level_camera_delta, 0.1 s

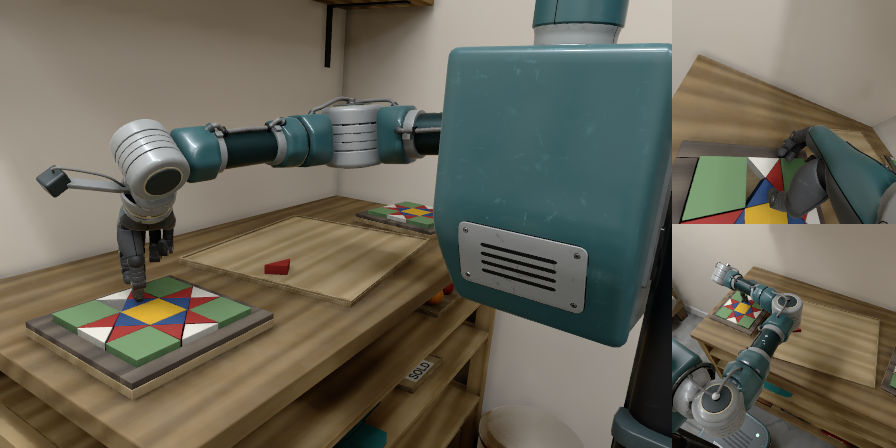R -271 281 675, -2 100 3, -42 -3 91, 46, tips 15 16 124, 24 78 125, 7 78 126, -10 41 65, -21 39 59. Base. Camera 330, 1 26 97, 100 -5 0

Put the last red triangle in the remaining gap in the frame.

R500498500500500500501t500500500i500500500m500499499r500500500l500500499 B500500500
